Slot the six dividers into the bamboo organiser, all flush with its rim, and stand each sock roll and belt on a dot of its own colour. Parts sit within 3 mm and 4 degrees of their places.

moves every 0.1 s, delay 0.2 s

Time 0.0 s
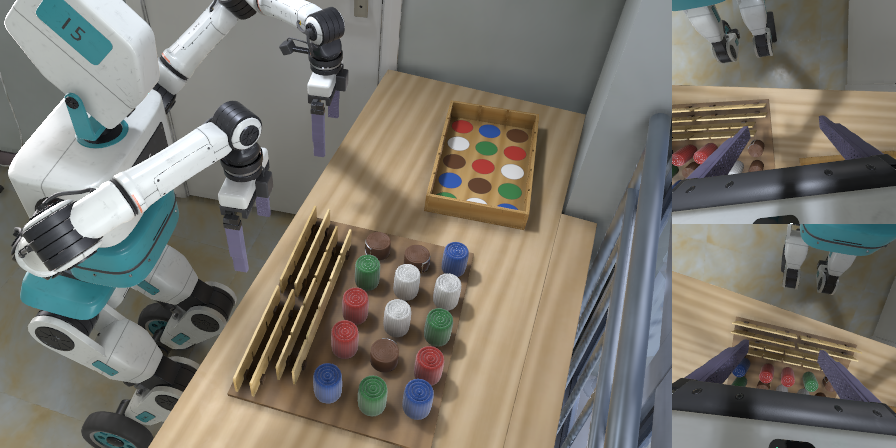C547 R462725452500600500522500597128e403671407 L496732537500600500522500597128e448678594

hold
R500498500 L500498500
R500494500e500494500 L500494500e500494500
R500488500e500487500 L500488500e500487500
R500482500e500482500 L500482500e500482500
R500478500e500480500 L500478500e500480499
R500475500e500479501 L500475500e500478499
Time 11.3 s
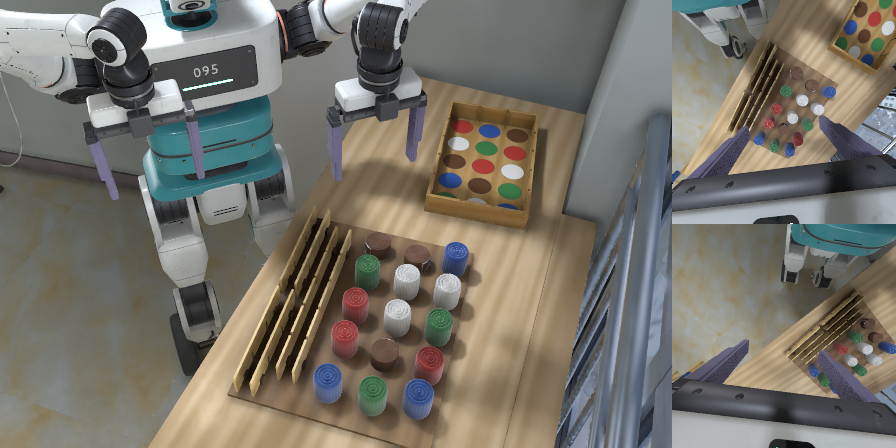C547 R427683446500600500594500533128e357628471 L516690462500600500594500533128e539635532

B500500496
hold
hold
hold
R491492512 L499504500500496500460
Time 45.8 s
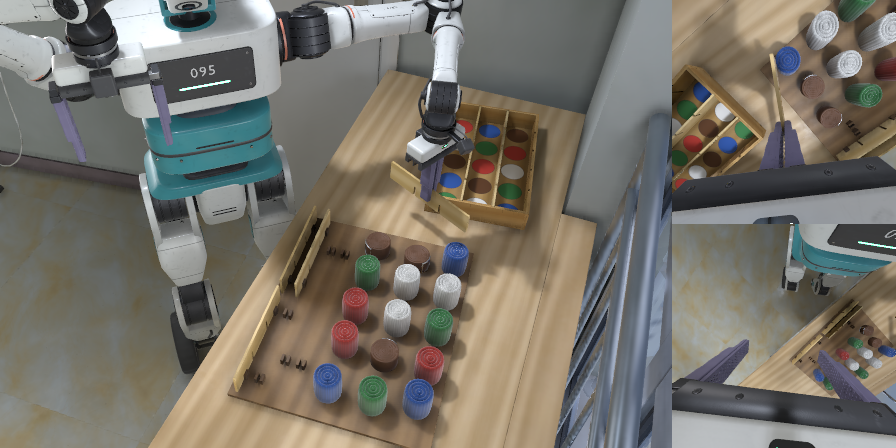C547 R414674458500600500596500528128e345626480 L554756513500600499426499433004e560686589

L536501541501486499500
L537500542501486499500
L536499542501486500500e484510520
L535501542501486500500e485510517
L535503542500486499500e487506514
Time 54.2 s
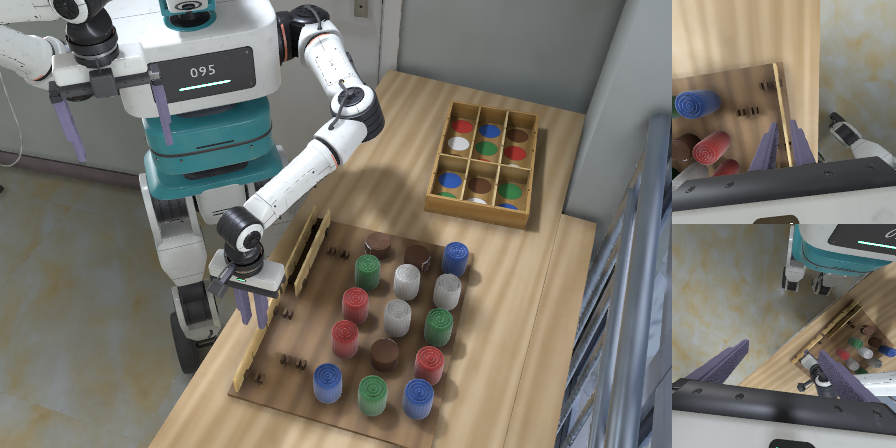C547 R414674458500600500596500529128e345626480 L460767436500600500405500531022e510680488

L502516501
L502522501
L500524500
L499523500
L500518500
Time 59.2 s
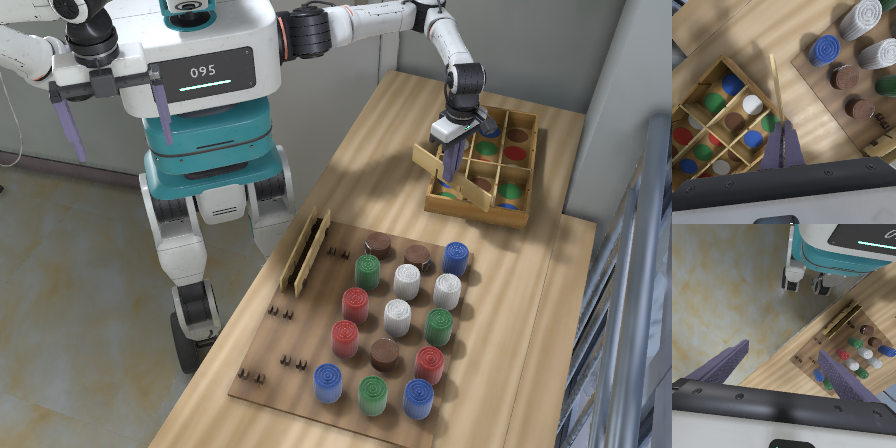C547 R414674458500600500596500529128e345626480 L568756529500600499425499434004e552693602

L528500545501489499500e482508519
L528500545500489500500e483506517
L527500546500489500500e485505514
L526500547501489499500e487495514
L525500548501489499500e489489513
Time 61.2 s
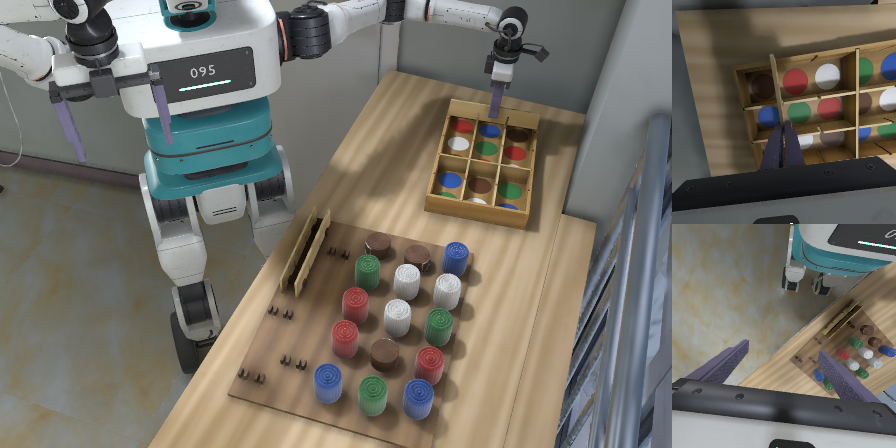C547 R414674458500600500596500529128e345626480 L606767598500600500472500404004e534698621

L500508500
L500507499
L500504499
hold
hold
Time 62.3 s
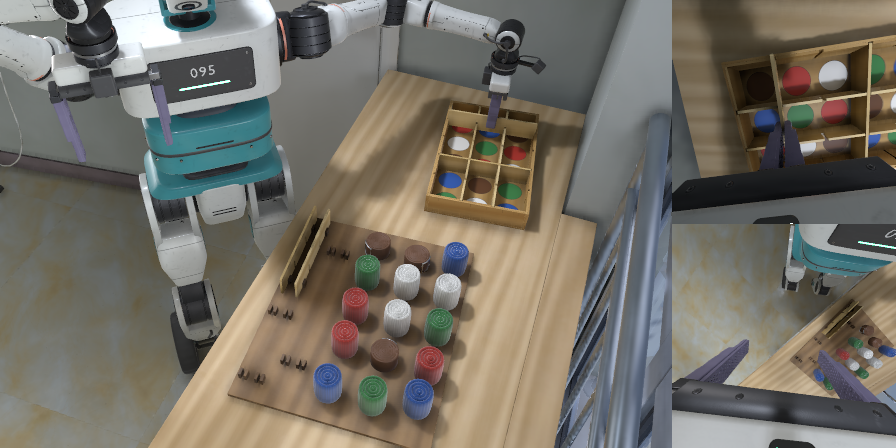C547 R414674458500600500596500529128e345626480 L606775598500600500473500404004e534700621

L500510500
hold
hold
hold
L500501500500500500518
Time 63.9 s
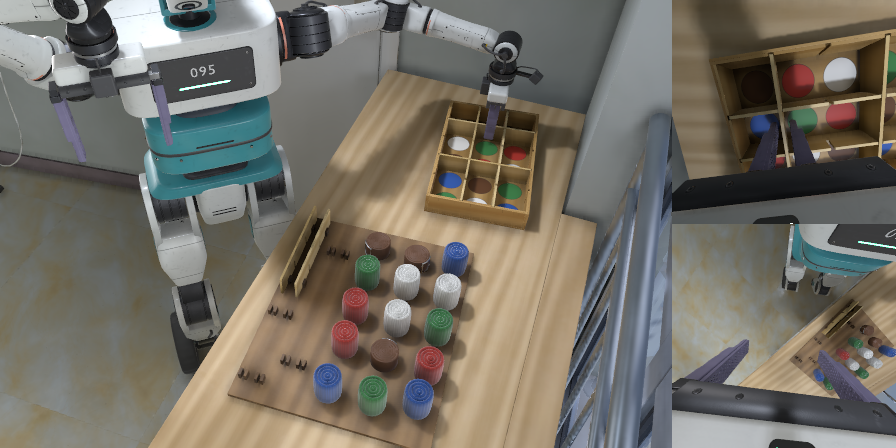C547 R414674458500600500596500528128e345626480 L606782598500600500473500404022e535703620

L498464496500501500500e499490504
L496457490500503500500e500491503
L492460477500507501500
L488468464500511501500
L484478456500513501500
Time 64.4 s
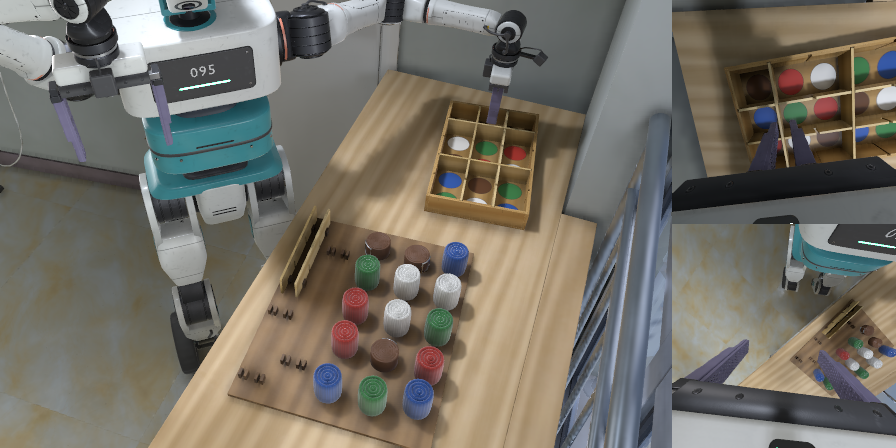C547 R414674458500600500596500529128e345626480 L604765595501600500470500405022e534699622

L482485453500514501500e508498494
L479489452500516500500e509501492
L477491452500516500500
L475493453499516501500
L472494455499515501500
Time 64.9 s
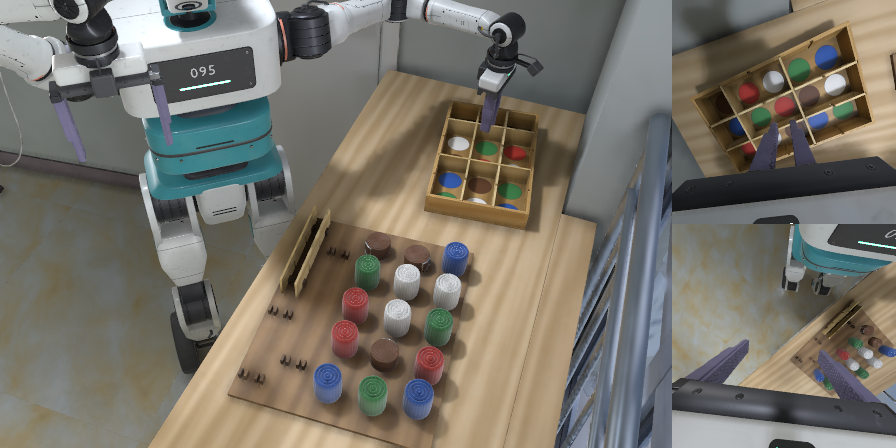C547 R414674458500600500596500529128e345626480 L595755570501600501445501416022e537696619

L470494456500516501500e513500487
L468495457500516501500
L467497458499516501500
L465498460499516501500
L463498461499515500500e515495482
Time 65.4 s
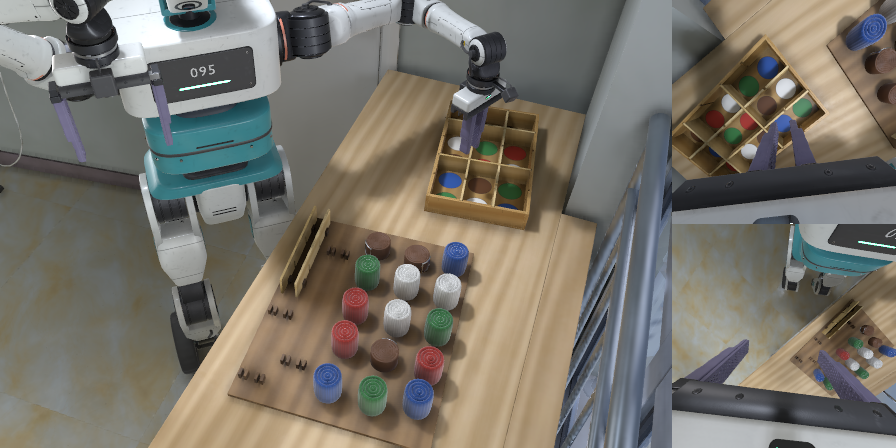C547 R414674458500600500596500528128e345626480 L578752545500600501423501437022e544694613

L461499463500515500500e517495477
L460500465500515501500e517494476
L459501466499516501500
L458502467499515501500
L456504470500515501500
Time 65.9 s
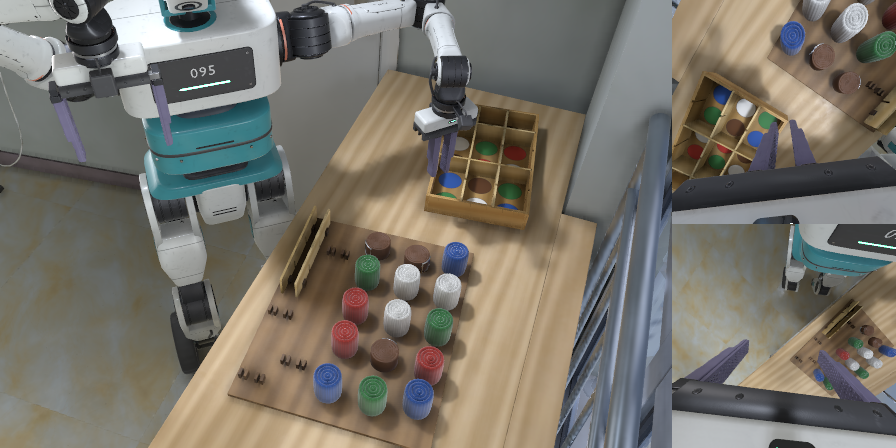C547 R414674458500600500596500529128e345626480 L557751525501600501408501462022e553690601

L455504471500515501500
L454504473499514501500
L453505475499514501500
L453506476499514501500
L452507477499514501500e503486445
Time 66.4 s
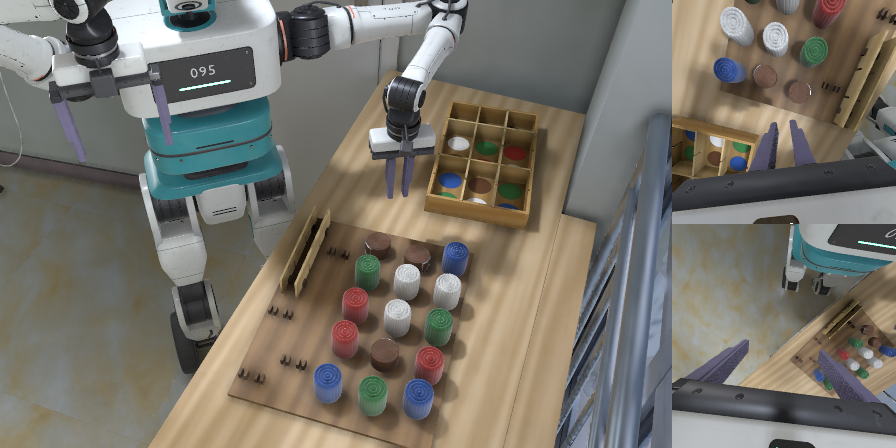C547 R414674458500600500596500529128e345626480 L532753509500600500401500490022e562683580

L452507478500514501500
L452508480500513500500
L451510482499512501500
L452513483499512501500
L457516484499511501500e479501447
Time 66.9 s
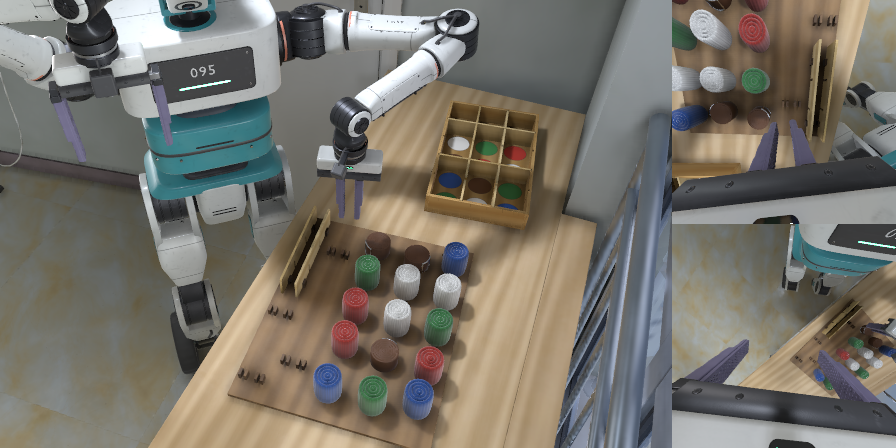C547 R414674458500600500596500528128e345626480 L505758498501600501401501516022e563676547

L469518488499508501500
L482518493499505501500
L492511497
hold
hold
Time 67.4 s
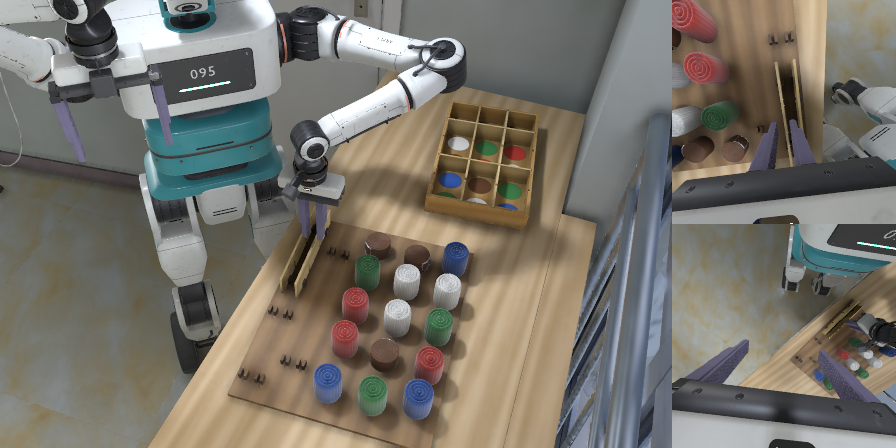C547 R414674458500600500596500528128e345626480 L488767492500600500405500531022e553678523

hold
hold
L501508501
L501517501
L500523501
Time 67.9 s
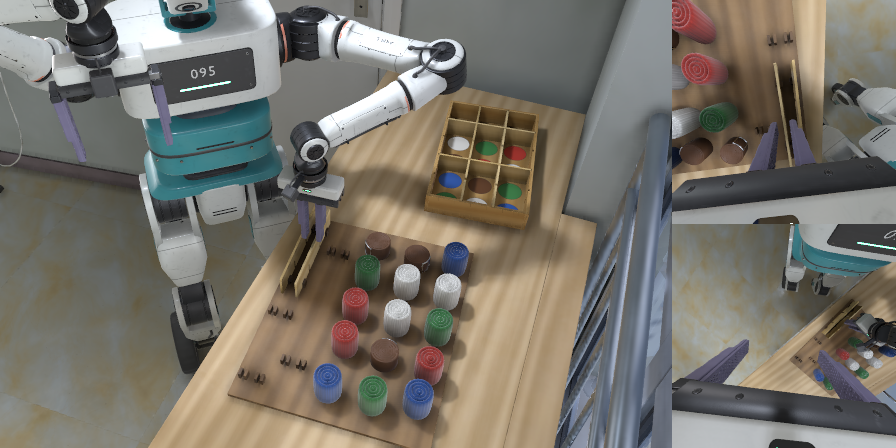C547 R414674458500600500596500529128e345626480 L488767492500600500405500531022e553679523

L500524500
L500522500
L500518500
L500511500
hold
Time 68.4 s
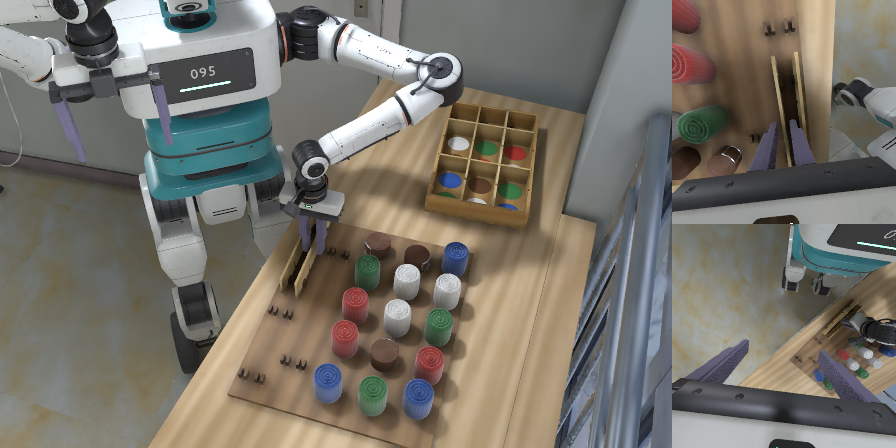C547 R414674458500600500596500528128e345626480 L488779492500600500405500531022e553685521

hold
hold
L500500500500500499478
hold
hold
hold
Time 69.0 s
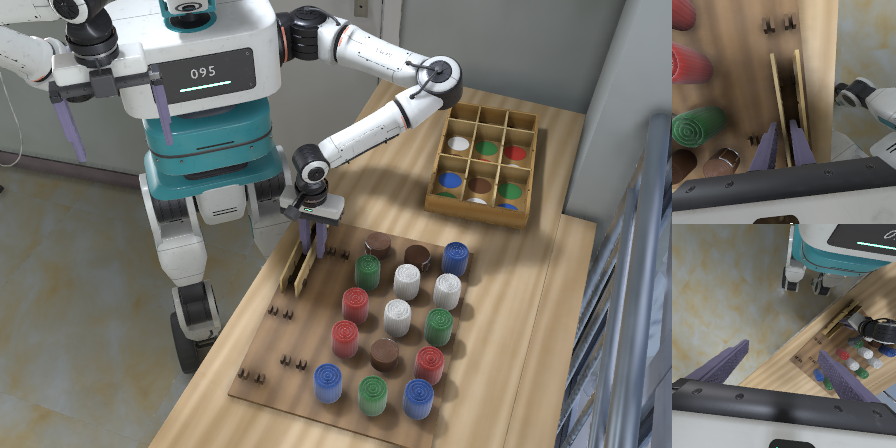C547 R414674458500600500596500529128e345626480 L488781492500600500405500531022e552687520

hold
hold
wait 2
L500489500
L500477500e503485503
L500464500e503477505
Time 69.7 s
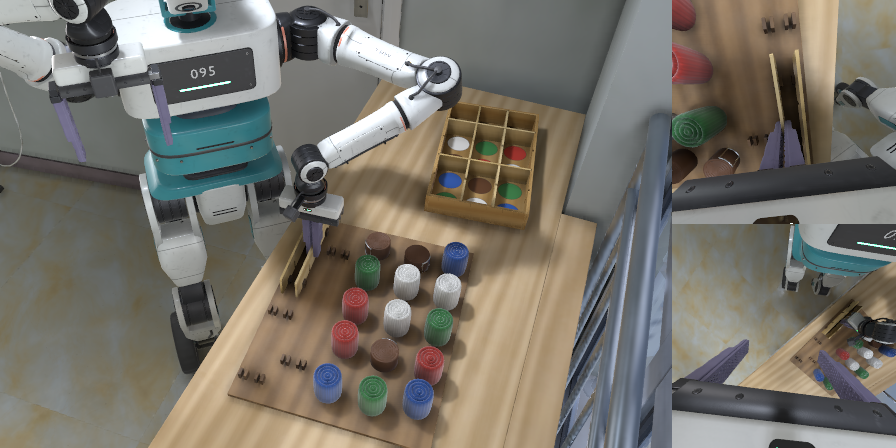C547 R414674458500600500596500529128e345626480 L488781492500600500405500531004e552687520

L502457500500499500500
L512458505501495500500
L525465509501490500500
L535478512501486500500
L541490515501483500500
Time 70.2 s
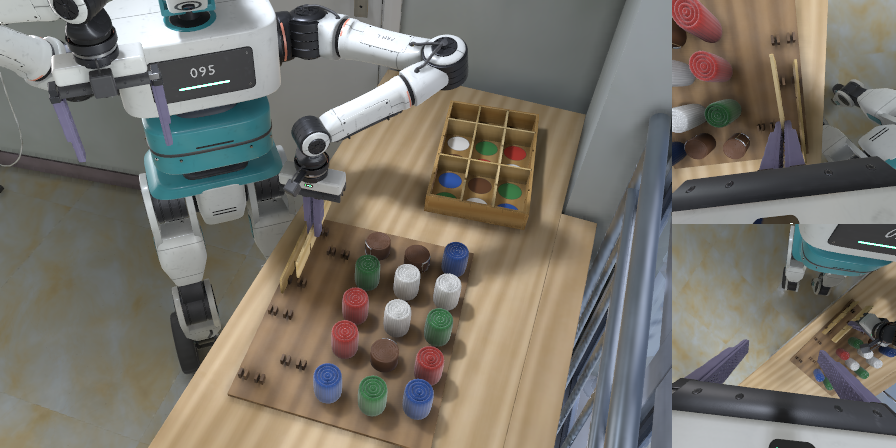C547 R414674458500600500596500528128e345626480 L490762493500600500404500528004e555676526

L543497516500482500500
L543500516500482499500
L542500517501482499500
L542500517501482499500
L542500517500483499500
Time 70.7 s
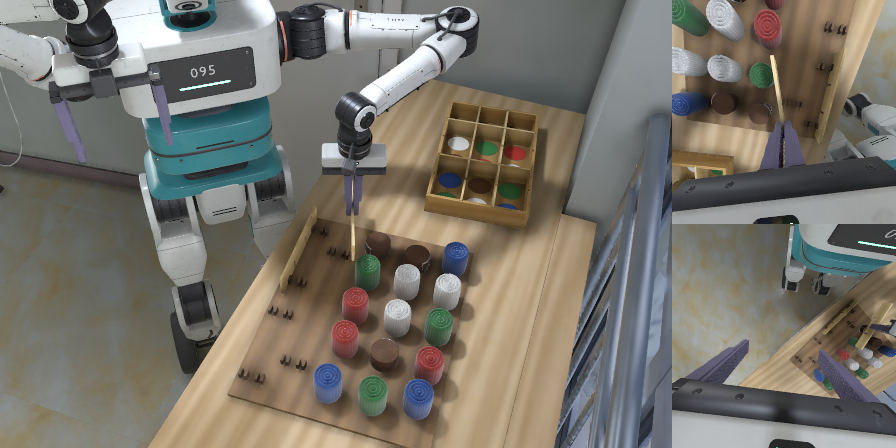C547 R414674458500600500596500529128e345626480 L512756501499600500400499497004e564678555

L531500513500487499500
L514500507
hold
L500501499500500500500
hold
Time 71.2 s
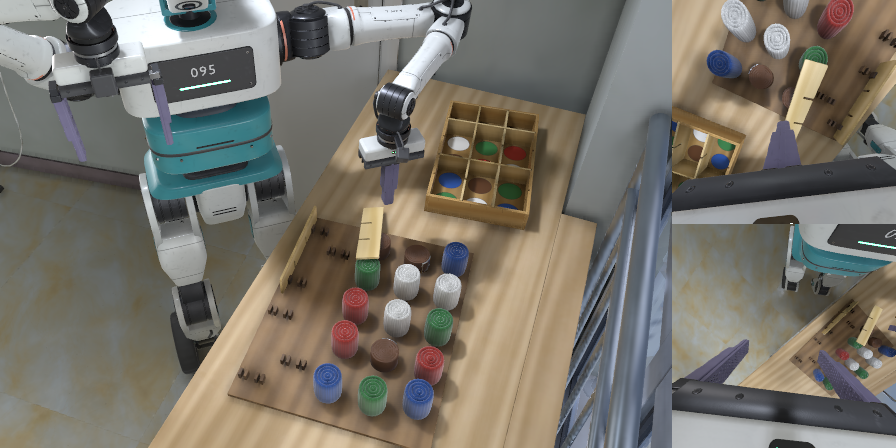C547 R414674458500600500596500529128e345626480 L529756508500600500404500472000e563682575

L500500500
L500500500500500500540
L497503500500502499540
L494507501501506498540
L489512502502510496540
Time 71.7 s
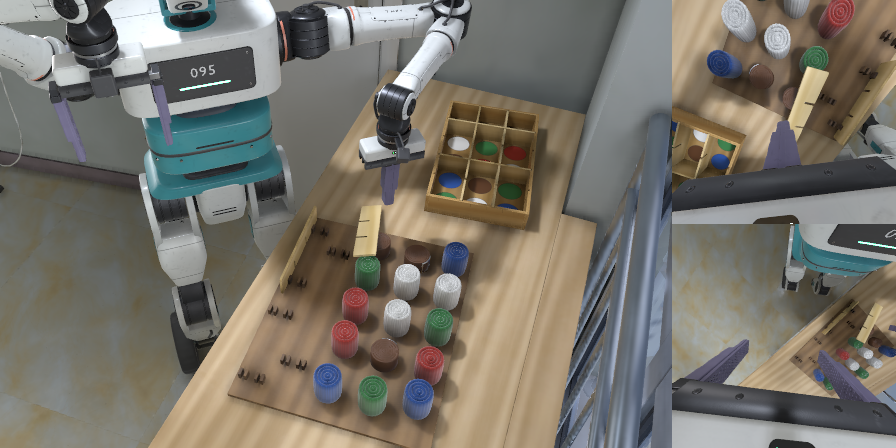C547 R414674458500600500596500529128e345626480 L529756508500600500404500471000e563682575

L486516503502514494538
L484517503502516493500
L483518503502516493500
L486515502501513495500
L489511501501510496500
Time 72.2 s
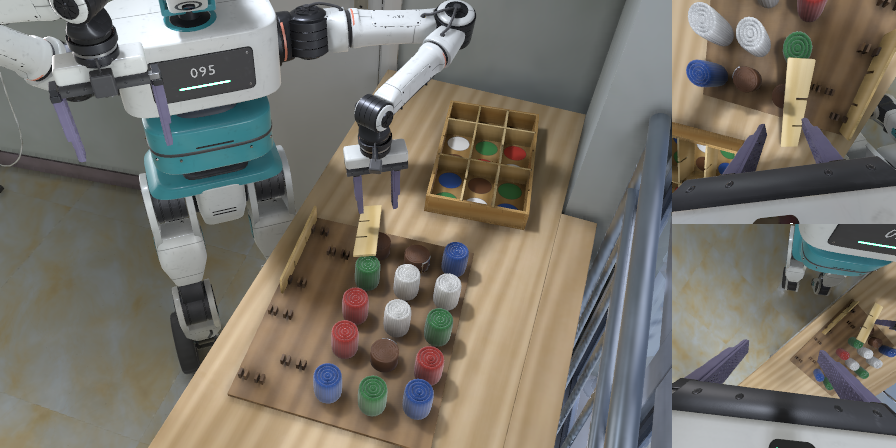C547 R414674458500600500596500529128e345626480 L522764509510599502401510495066e564682561

L494507500500506498500
L498503500500502499500
hold
hold
L501510501
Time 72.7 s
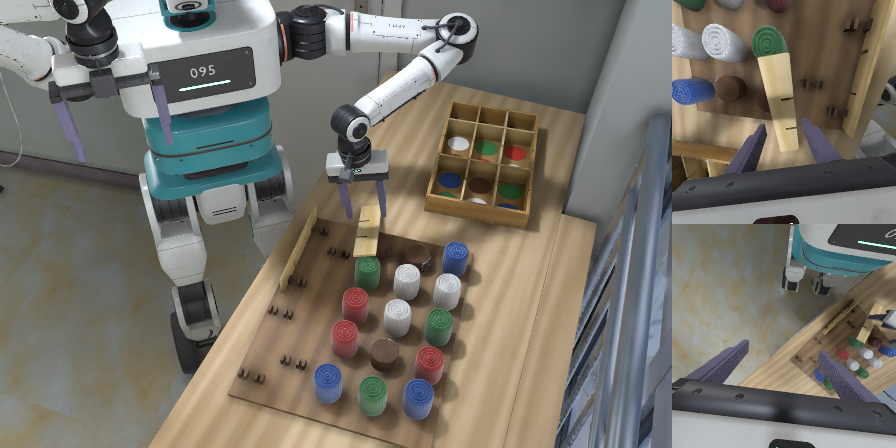C547 R414674458500600500596500529128e345626480 L518768510516599502402516508066e564683555

L503521501
L503523500
L503520500
L502516500e500502497
L502511500
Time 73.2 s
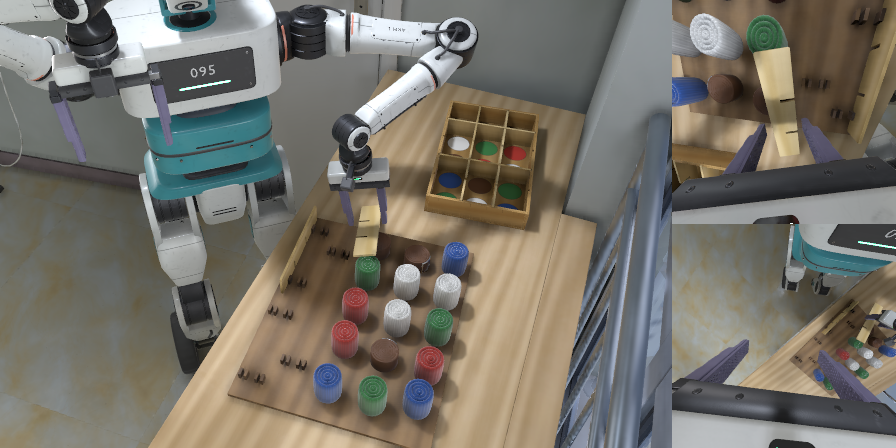C547 R414674458500600500596500529128e345626480 L519775510516599502402516508066e564685554

L501505500
hold
hold
L500500500500500500478
hold
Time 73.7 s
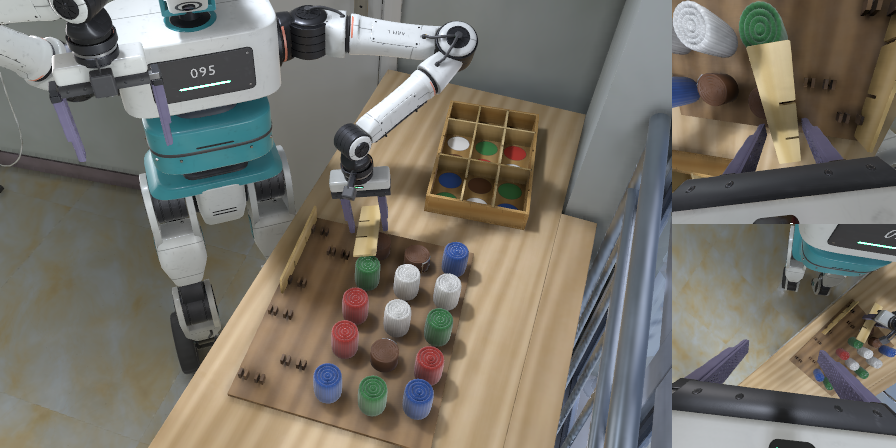C547 R414674458500600500596500529128e345626480 L520780510516599502402516508066e564686553

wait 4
L500500500500500500494
hold
hold
R502503500501501498460 L500492500
R505506500503501496460 L500482500
R507509500504502494460 L500468499
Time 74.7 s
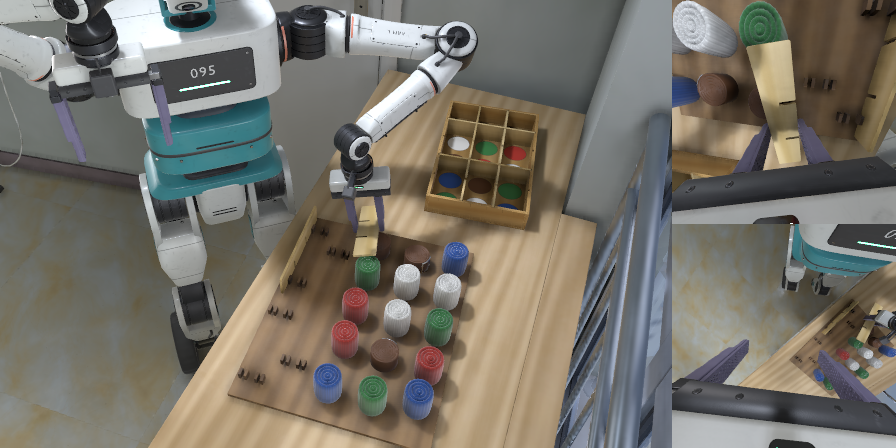C547 R414674458500600500596500529128e345626480 L520780510516599502402516508049e564686553

R509511501505503493460 L499458498500499500500
R511513501507503491460 L497459495501492498500
R513514500507503490460 L496467491503485497500
R513515499507503489476 L494477489504483496500e496486468
R513515500508503489500 L494485488503482496500e492487465
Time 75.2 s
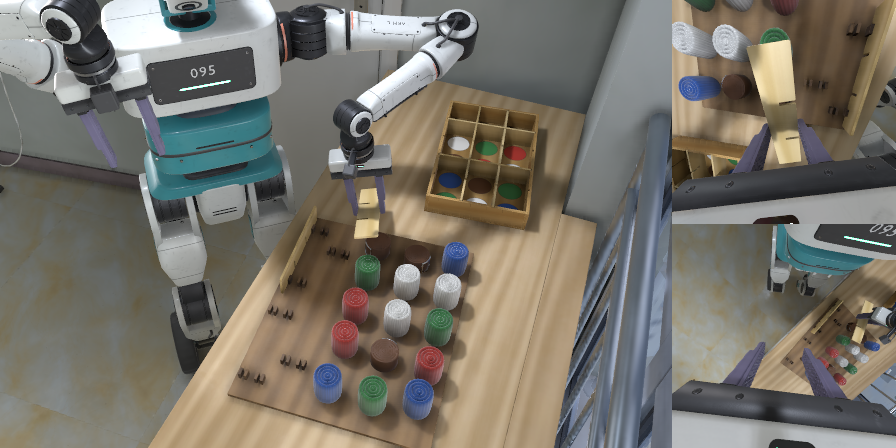C547 R419679458512599508596486524059e341631477 L520763509517599502401517503049e564681555

R513514501508504490500 L494488488503482496500
R513514501507504490500 L493489488503482497500
R513515500507503490500 L493490489503482497500
R512514500507503489500e490515496 L493490489503482497500
R512514500507504489500 L493490489504482497500
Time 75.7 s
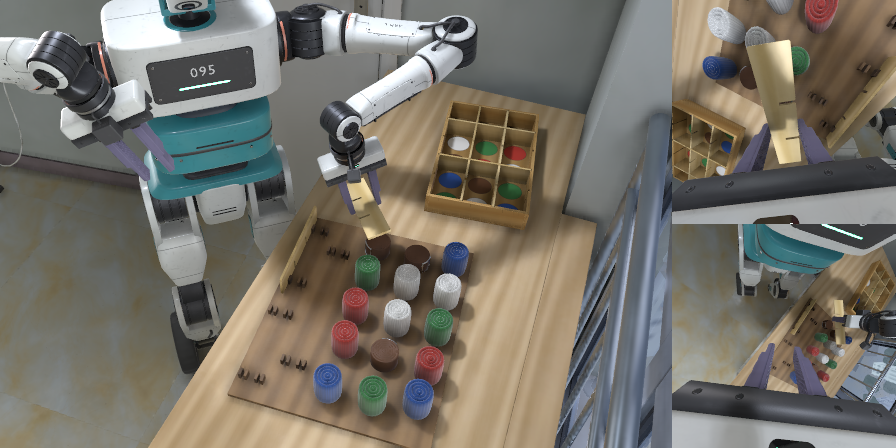C547 R426688458532593520593465514035e336639472 L516754503520597515407524471049e560676539

R513513500507504490500 L493489489504482498500
R513513500508503490500 L492489489504482498500
R512513500508503489500 L492490488504483498500
R512513499507504489500 L492490488504483499500
R512513499507504490500 L492490489504482499500
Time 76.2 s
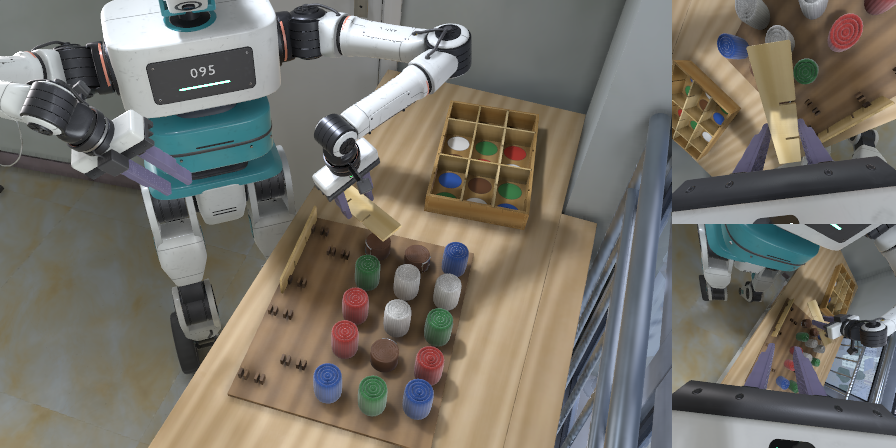C547 R433695458551581530584446502035e331649469 L512748497517594529424531443049e555673527

R512513500507504490500 L492490489504482499500
R512513499507503490500 L491489488504482499500
R512512499507503490500 L491489488504483500500
R512512499507504489500 L491490488504483500500e493495491
R512512499508504489500 L491490488505482501500e493496491
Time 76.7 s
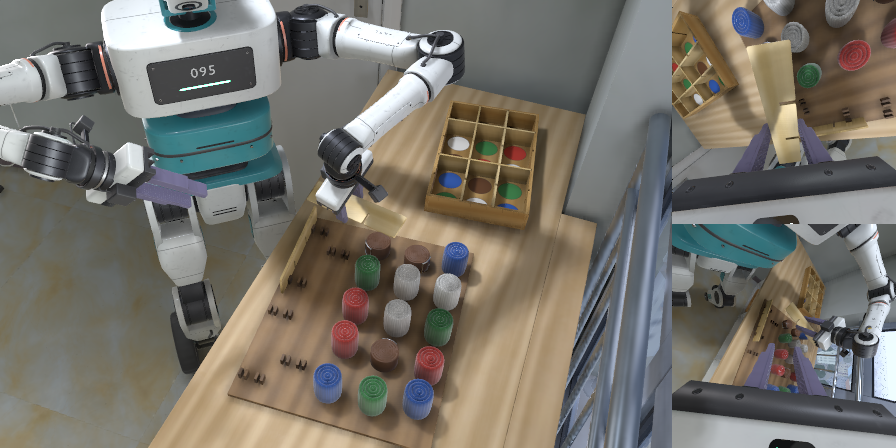C547 R440703458567565536572432488035e327660467 L507742490507591541448538424049e551672520

R511512499508504490500 L490489488504482501500
R512512498507504490500 L490489488504483501500
R512512499507503490500 L491489487504483502500
R511513498507503490500e502519496 L490489487504483502500
R511512498507504489500 L490490487504482502500
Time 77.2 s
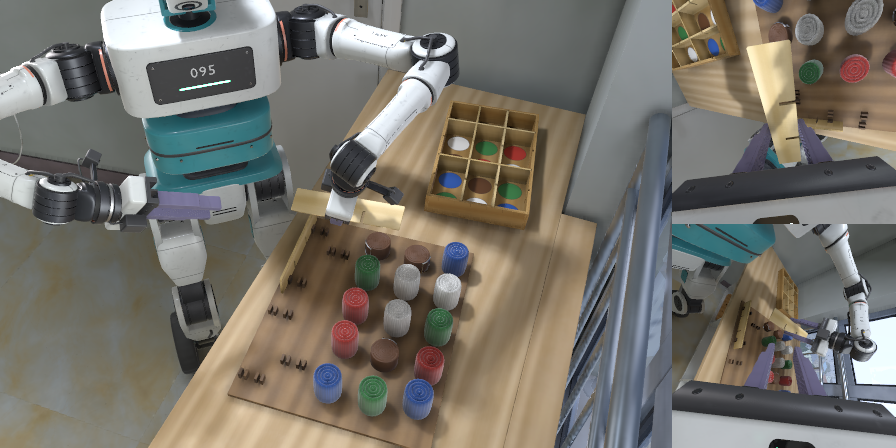C547 R446709457581544538556421473035e325671465 L502736483491587548475545414049e547670515

R511512498507504489500 L490489487504482502500
R511512498508504490500 L490489486504483503500
R511512498508503490500 L490490486503483503500
R511512498507503490500e504534500 L490490486503483503500
R510511498506503491500e503536503 L491489486503483503500
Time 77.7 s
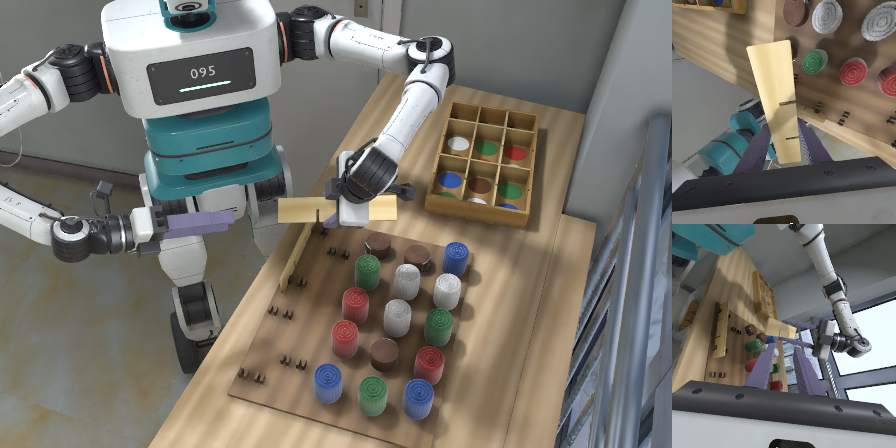C547 R452716456590522538538417459035e326684463 L496730476471582548502551414049e545671513

R508510498506503492500e504533504 L491490486502484503500
R506507498505503493500 L493492489501487503500
R504505499503502495500 L495494492501490503500
R502503500502501498500 L497497496
R501501500
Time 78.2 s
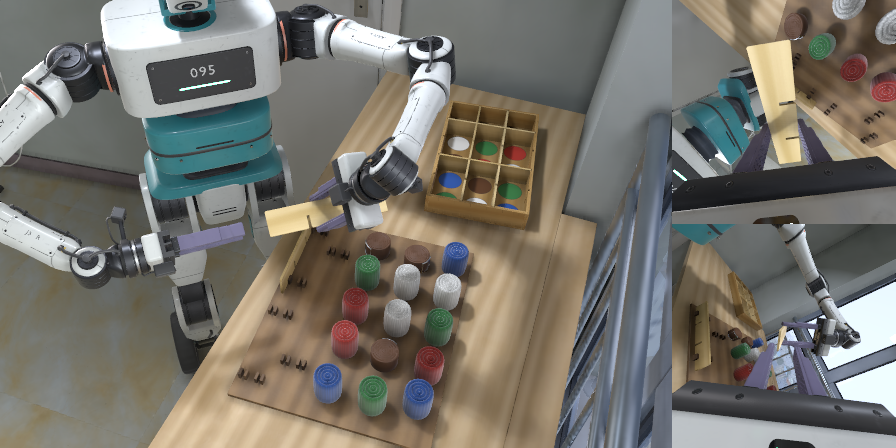C547 R457722455594503534521418447035e329701464 L492725469453578541524556421049e546671513

L500500499500500500500
L500500500
hold
R504501502e501506501
R509501504499501500500e504508500
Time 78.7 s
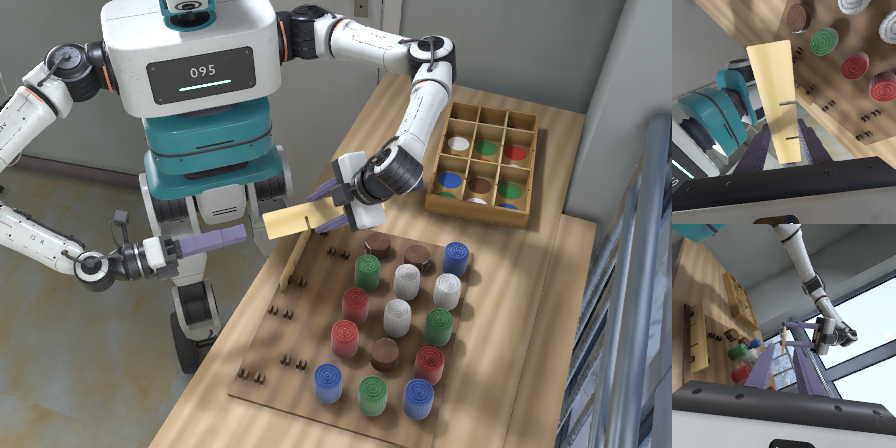C547 R458723455594500533519418446035e329703464 L491724468450577539527557422049e546671513

R515501507e508509498
R520501508e512512497
R523500508e515514496
R523500508e517514496
R523500508e516513497
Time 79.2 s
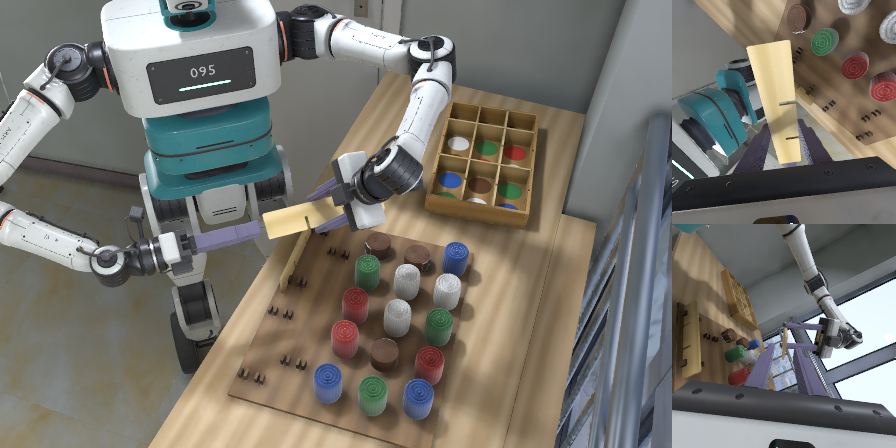C547 R466723458594501533519418446035e333707463 L491724468450577539527557422049e546671514

R521500507e516513498
R518500506e514511498
R515500505e512507498
R512500504
R509500503
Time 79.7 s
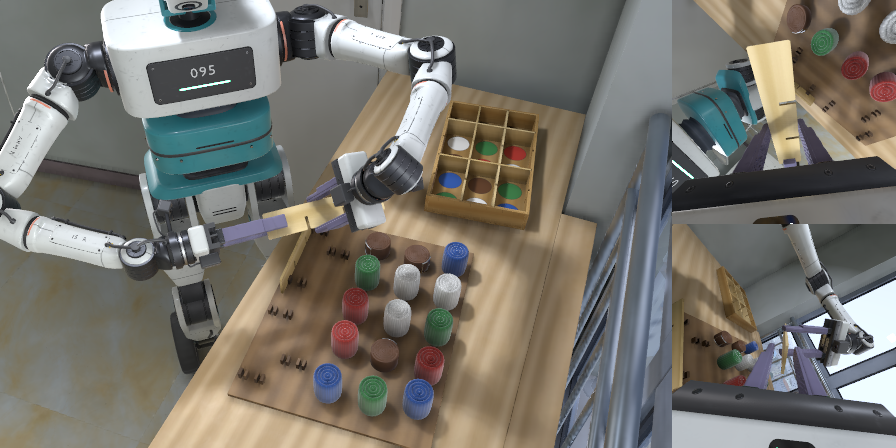C547 R477723462594501533519418446035e341714462 L491724468450577539527557422049e546671514

R505501502
hold
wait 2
R500499500500500500465
hold
hold
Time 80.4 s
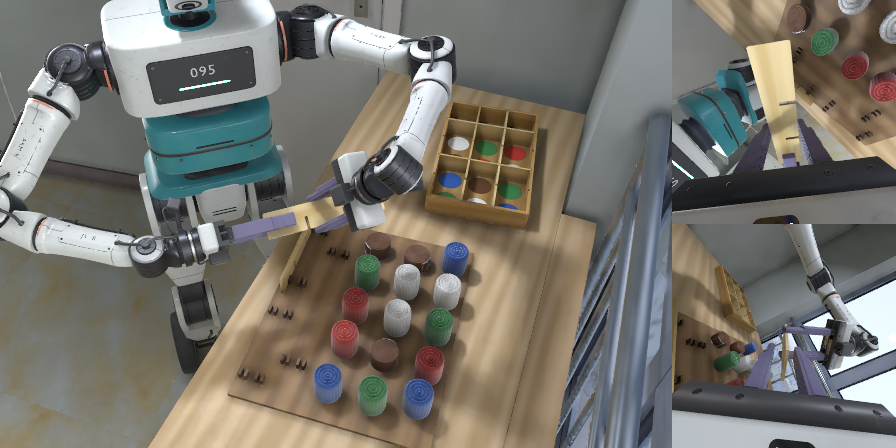C547 R480723463595501533519418446035e345715461 L491724468450577539527557422049e546671514

hold
hold
hold
hold
hold
L500500500501500500516
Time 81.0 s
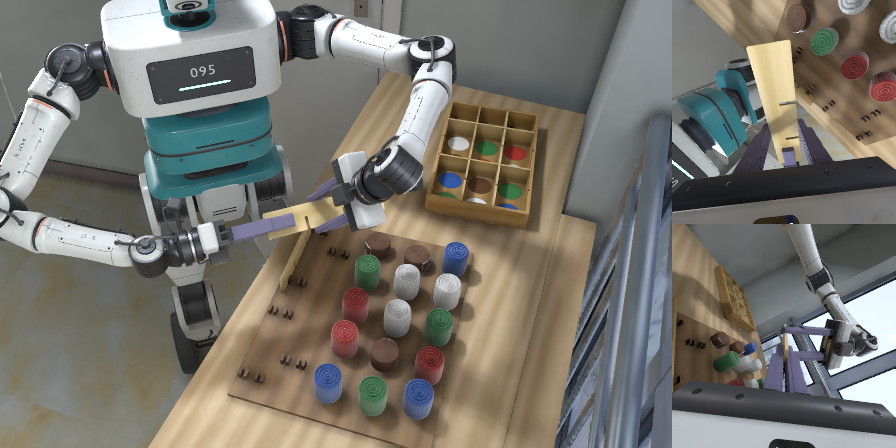C547 R480723463595500532519418446004e345715461 L491724468450577539527557422049e546671514

hold
hold
hold
hold
hold
hold
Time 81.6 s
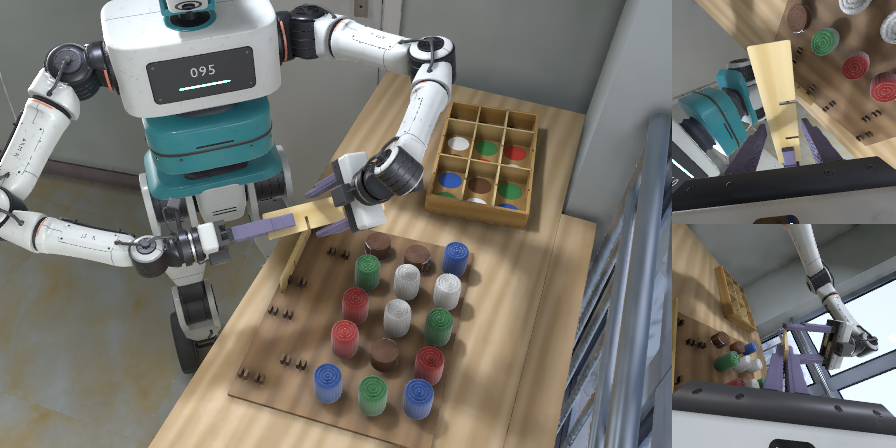C547 R480723463595501533519418446004e345715461 L491724468449577539527557423065e546671513

hold
L502492495
L504483489499500499500
R499500500 L506475484498500498500
R499500500501500500500 L507471483498500496500
R500500500505500501500 L505479491495500492500
R500500500510500503500 L502491500492501489500
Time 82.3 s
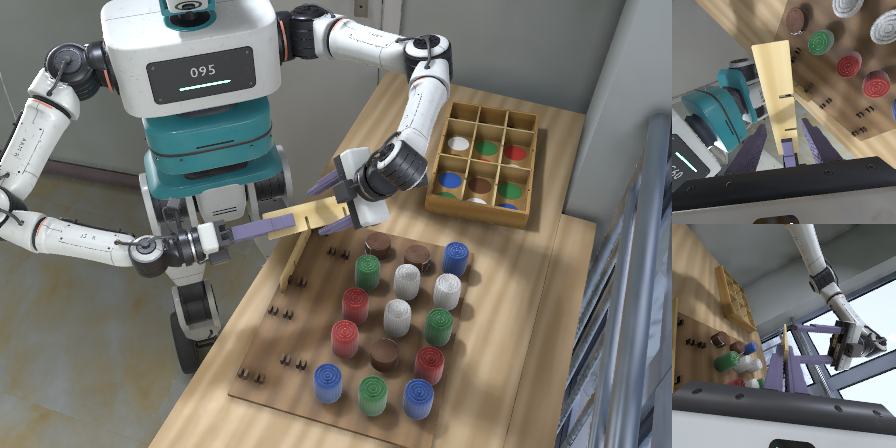C547 R480723463595501533519418446004e344715461 L492718463451578538528556422065e543668511

R500500501515500505500 L502497506491502488500
R500500500520500507500 L502498507490502487500
R500500500523500508500 L501499507490502487500
R500500500526500509500 L501499507490503488500
R500500500527500509500e501489495 L501498506490503488500
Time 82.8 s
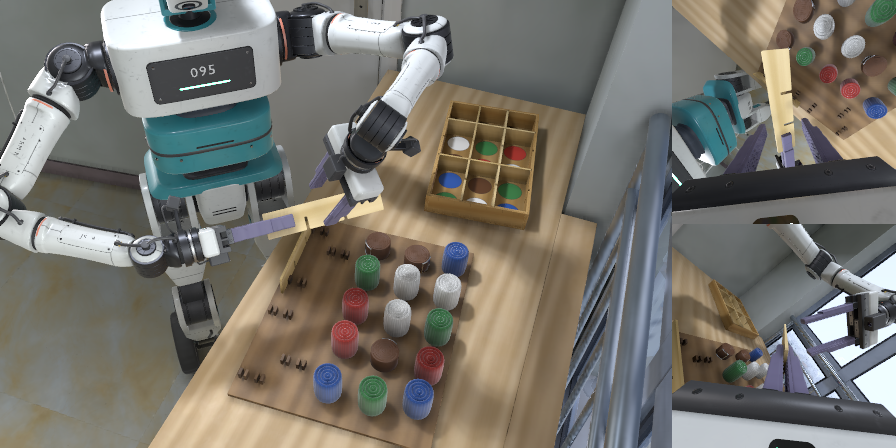C547 R480723463594500533525434429004e344714460 L494712463468591527535538414065e543659514

R500499499526500509500 L501498506490503488500
R500499500524500509500 L501498506490504489500
R500500500522500508500 L501498506491504490500
R500500500517500506500 L501498505493503492500e499488509
R500500500512500504500 L500498503495502495500
